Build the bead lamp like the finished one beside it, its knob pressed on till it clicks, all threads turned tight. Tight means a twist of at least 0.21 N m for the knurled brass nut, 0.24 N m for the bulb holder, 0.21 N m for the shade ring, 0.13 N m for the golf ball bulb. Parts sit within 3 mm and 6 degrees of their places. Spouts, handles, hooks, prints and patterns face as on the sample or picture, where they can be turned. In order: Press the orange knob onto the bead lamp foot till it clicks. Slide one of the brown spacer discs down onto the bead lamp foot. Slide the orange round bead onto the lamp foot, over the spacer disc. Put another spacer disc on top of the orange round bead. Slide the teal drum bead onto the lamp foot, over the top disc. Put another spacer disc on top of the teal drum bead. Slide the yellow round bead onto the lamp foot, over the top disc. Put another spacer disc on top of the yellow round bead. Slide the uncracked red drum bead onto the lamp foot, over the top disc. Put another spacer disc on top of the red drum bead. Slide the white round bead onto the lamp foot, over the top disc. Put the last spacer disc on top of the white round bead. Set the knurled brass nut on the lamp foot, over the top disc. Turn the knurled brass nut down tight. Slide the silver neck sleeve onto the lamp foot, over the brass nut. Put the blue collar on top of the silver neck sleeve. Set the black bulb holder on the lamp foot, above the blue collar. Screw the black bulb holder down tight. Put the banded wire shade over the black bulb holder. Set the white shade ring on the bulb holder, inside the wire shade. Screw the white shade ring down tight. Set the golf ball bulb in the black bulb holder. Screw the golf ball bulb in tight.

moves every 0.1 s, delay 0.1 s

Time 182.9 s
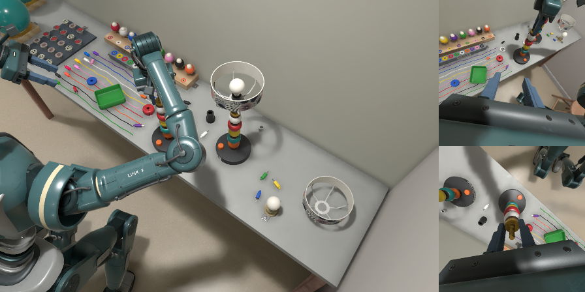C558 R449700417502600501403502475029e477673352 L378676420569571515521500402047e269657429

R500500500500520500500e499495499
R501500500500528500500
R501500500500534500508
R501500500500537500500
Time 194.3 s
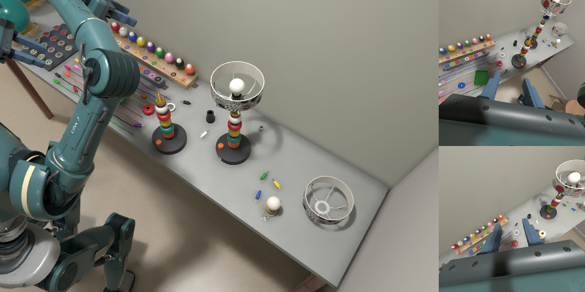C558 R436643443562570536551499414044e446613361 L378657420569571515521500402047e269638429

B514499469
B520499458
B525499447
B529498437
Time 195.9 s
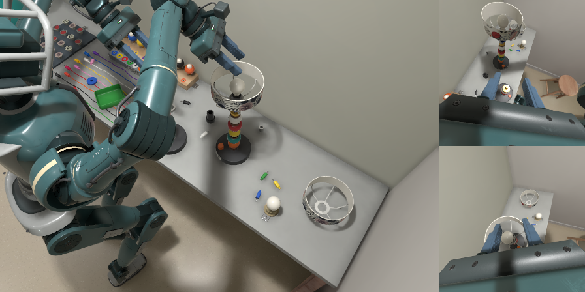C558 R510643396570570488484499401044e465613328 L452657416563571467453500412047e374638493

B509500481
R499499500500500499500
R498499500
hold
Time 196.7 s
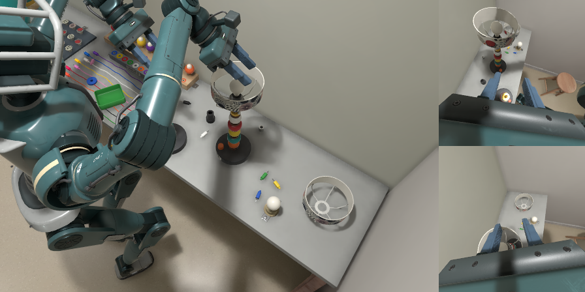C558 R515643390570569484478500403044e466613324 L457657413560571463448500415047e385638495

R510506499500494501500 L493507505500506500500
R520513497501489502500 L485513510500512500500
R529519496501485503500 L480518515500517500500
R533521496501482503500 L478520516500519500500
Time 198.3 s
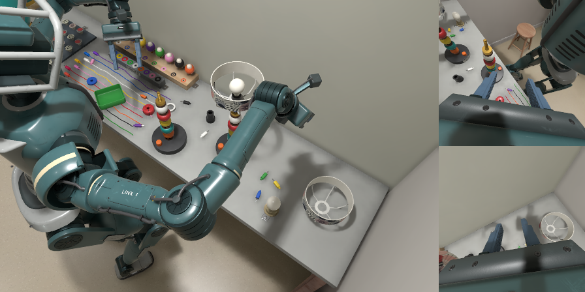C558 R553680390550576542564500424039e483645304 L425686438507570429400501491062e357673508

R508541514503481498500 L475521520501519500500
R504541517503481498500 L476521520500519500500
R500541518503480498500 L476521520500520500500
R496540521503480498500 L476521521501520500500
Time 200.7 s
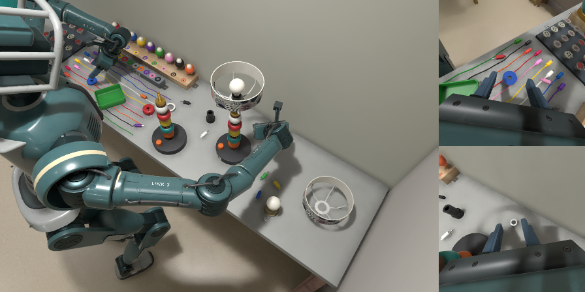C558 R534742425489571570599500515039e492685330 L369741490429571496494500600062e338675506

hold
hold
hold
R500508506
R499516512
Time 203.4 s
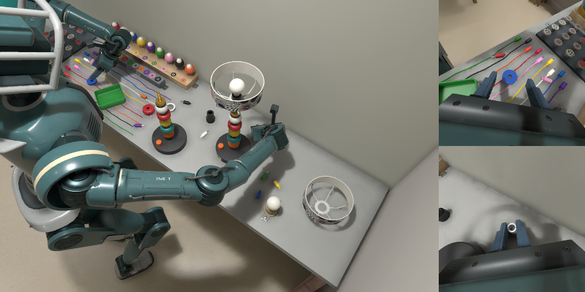C558 R533754431489570570599500515018e490692340 L369742490429571496495500600062e339675506

R505473483502497500500
R509477467504495500500
R510483454506493501500
R506487451507493502500
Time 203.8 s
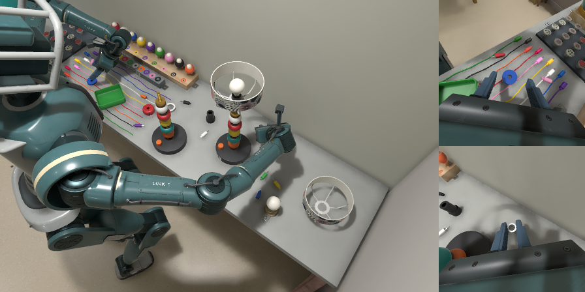C558 R536743422486568572598499520018e492688332 L369742490429571496495500600062e339675506

R496485452507494502500
R484478457506495502500e493490451
R472473464504496501500
R465470473503497501500
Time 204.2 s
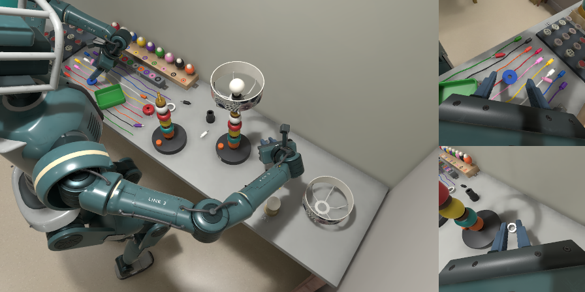C558 R533736403479561576596500527018e490686315 L369742490429571496495500600062e339675506

R460469481502499501500
R458469486
R456469490501500501500
R456468492501501501500
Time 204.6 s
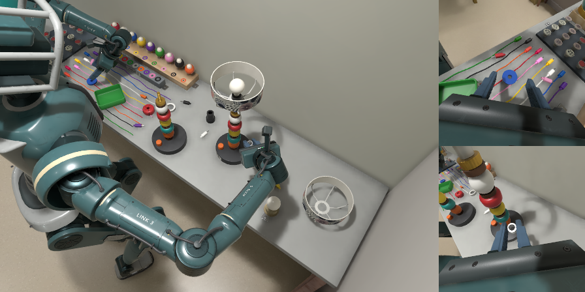C558 R517723395478559577596499528018e483680295 L369742490429571496495500600062e339675506

R456469495
R456470497
R455470498
R455470500499500500500
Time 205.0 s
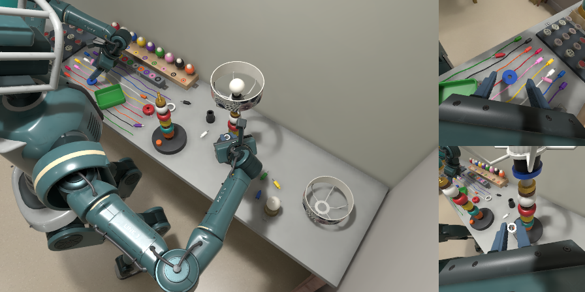C558 R498710392478559578596499527018e475675283 L369742490429571496495500600062e339675506

R454470503499499500500
R454471506498498500500
R455472509498496500500
R455474514497495499500e509489510
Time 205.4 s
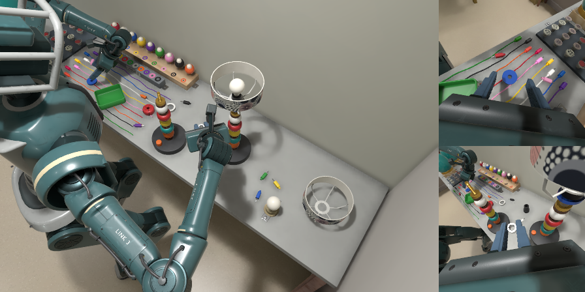C558 R479697393478560577596499529018e471672278 L369742490429571496495500600062e339675506

R457477521496494499500e518486520
R459479526495492499500
R463483530494491498500
R468485531494490498500
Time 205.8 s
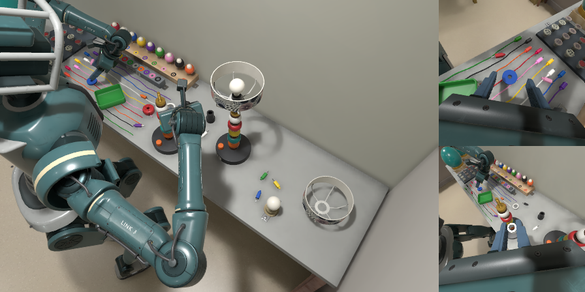C558 R461688402472565570592499538018e478667286 L369742490429571496495500600062e339675506

R475490526495492498500
R483493518497495499500
R492496508
R498498503500499500500
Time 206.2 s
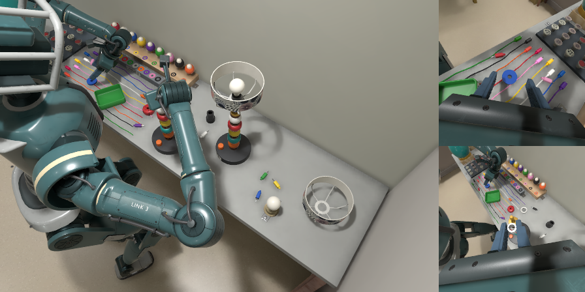C558 R451684411467571563588500547018e486660303 L369742490429571496495500600062e339675506

hold
hold
R497501507
R493502514
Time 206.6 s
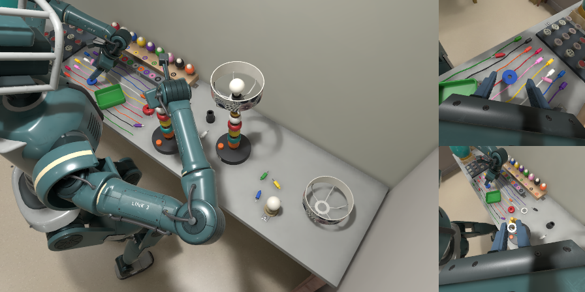C558 R451684412467570563588500547018e487660305 L369742490429571496495500600062e339675506

R491503517
R493503515
R496505509
R498508503
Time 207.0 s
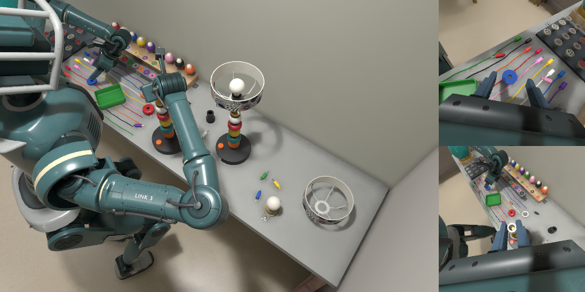C558 R448685418466570563588500548018e489658312 L369742490429571496495500600062e339675506

R500508500e500500498
R500507500
hold
hold
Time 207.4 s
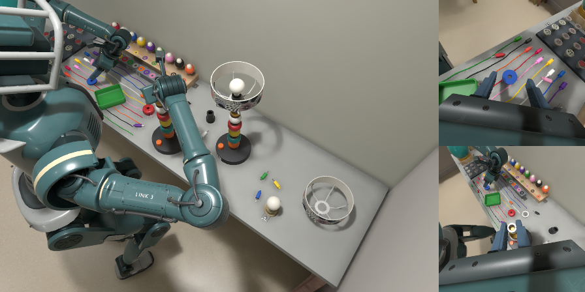C558 R447688418466570563588500548018e489658312 L369742490429571496495500600062e339675506

hold
R500508500 L494508499
R501517500 L488516499
R500519500 L486520499
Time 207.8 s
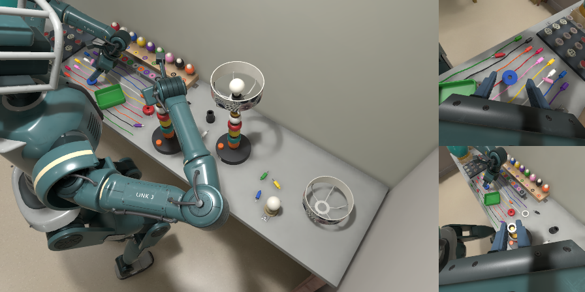C558 R447690418466570563588500548018e489659312 L367744490429571496495500600062e339675506

R500515500500500500515 L487520499
R500508500 L491518499
R500503500 L494515499
L498508500
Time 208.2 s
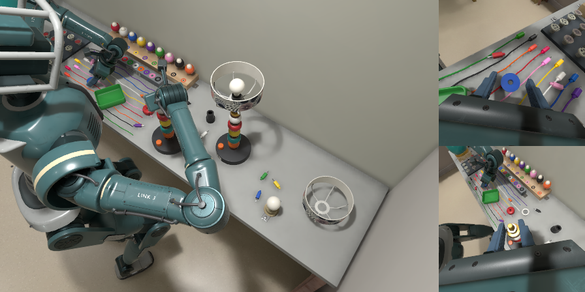C558 R447695418466570563588500548032e490662312 L363752489429571496495500600062e336677506

L500503500
hold
L500500500501500499472
hold
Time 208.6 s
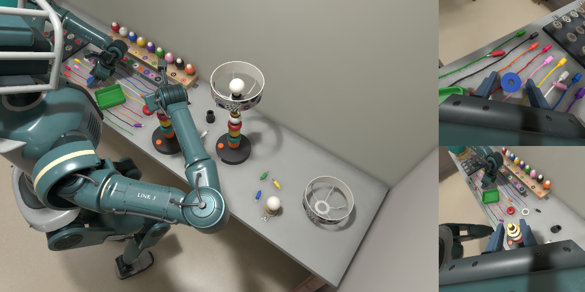C558 R447695418466570563588500548033e490662312 L362754489429571496495500600062e337678506

L500500500500500500500
L500500500
hold
hold
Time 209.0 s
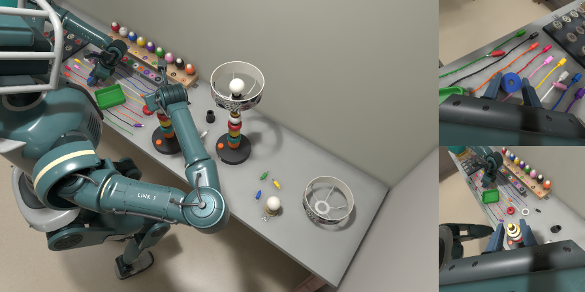C558 R447695418466570563588500548033e490662312 L362754489430571497495500600041e337678506

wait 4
R505496490 L500488500
R512491478 L502477498500499500500
R519488466500501499500 L511472489500493499500
R526489460499502499497 L520474480500487499500
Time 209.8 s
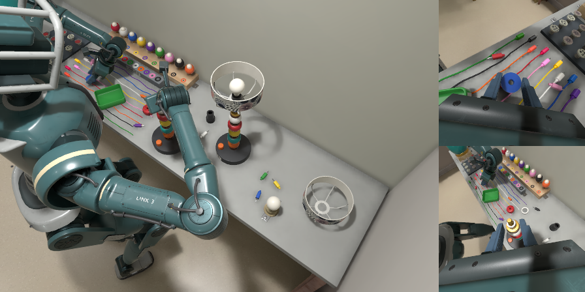C558 R450694414466570563588500548033e488663307 L362749489430571496494500600041e335676505

R534495459498503499500 L526480475500483499500
R539503460496504498500 L527485473500481498500
R543511463494506498500e479504468 L529487473500480498500
R545514466494507498500 L530487473500480498500e516494504
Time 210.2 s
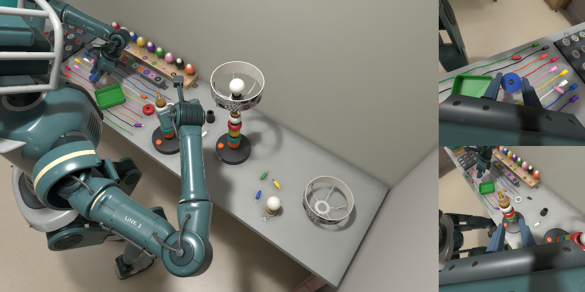C558 R463692398471573562590499543030e480666289 L372740479434573481472500596041e339676506

R546516468494508498500 L530485475500481499500e516495503
R547518469493508497500 L530482476500481499500e515496502
R548519471492508497500 L529479478500481500500e512496502
R550518473491508497500 L530476479500480500500e511494502
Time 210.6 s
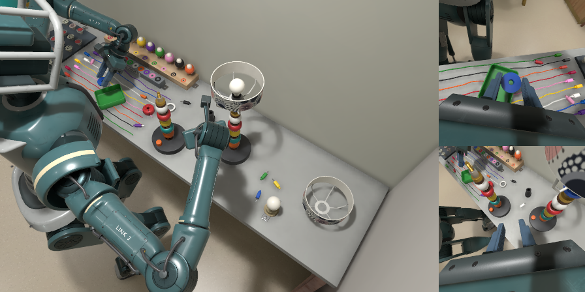C558 R483698384480579558594499533030e473667281 L385733469443574464447500585041e345674508

R551518476490507497500 L531472481499481500500e511494502
R552517478490507497500 L532468482499481501500e510493501
R553517482489507497500 L532464484498481501500e512489500
R554517483488507497500 L532461484498481502500
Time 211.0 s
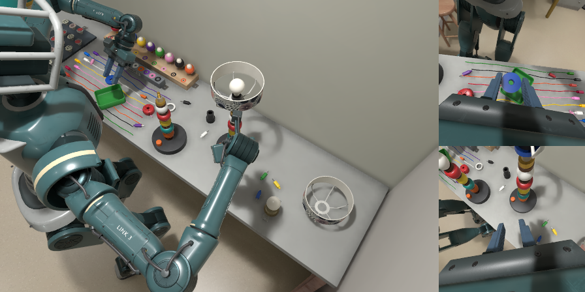C558 R505706374489587549597499523030e474668282 L398722460455574450425500567041e350671508

R554516484487507498500 L534461484498481501500
R554515483487507498500 L535463482497481501500
R554515481486507498500 L536466479498480500500
R553515479486507498500 L536469476498480500500
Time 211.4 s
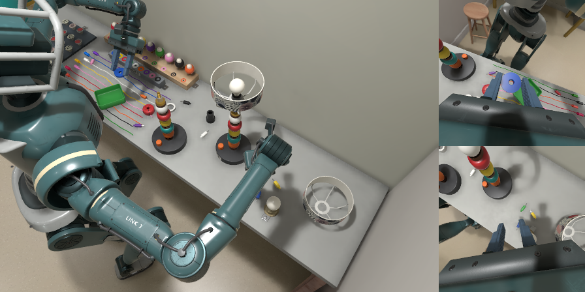C558 R527712367496594533599499514030e481668291 L412706453470571437410500544041e356666508

R553515478485507498500 L537472473499480500500
R551514477485506498500 L538476472499481500500e520486497
R548514478486506498500 L537479471500482500500e521484496
R543514480487506499500 L536482471500483500500e522485495
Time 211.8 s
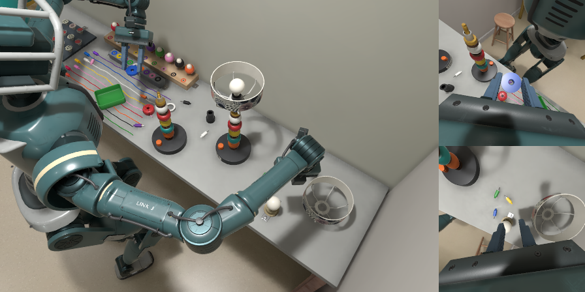C558 R549719358500599513600500504030e488667306 L427694442488570430401500517041e363662507

R529516487491504499500 L535485470500483499500e522486494
R515518494495502499500 L536485470500482499500e523484492
R506514497 L530488474501485500500
L523491480501489500500
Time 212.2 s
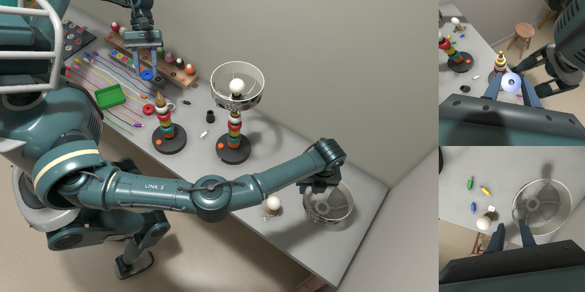C558 R562726352501600500600499498030e492669321 L442686430506570429400500492041e373655505

R501501501 L513495489500493499500
L505498496
hold
hold
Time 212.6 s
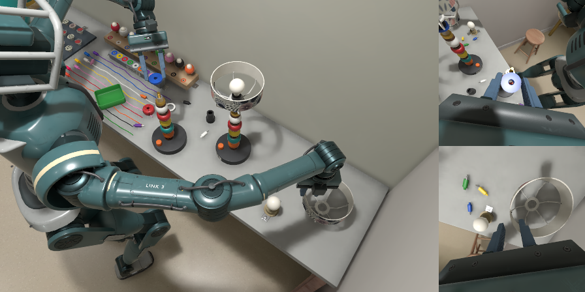C558 R563728352501600500600499498030e492670322 L449684424514571431402501481041e378652503

L502501491
L504501482
L505502477
L504502478
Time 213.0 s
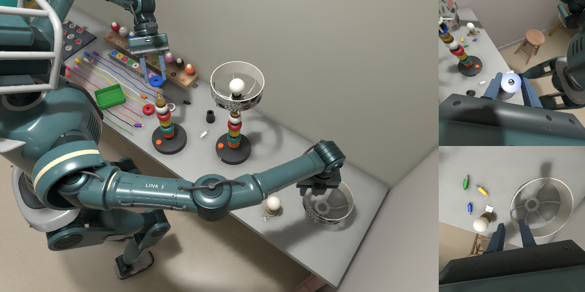C558 R563728352501600500600499498030e492670322 L450684421514571431402501481041e380651502

L502505486
L501508495
L501509499
L500508500
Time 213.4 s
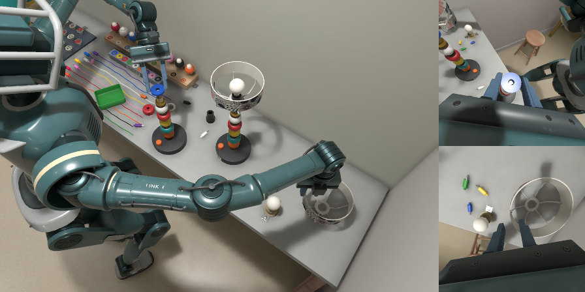C558 R563728352501600500600499498030e492670322 L451686415514571431402501481041e384650500

hold
hold
hold
L500504500e500497499
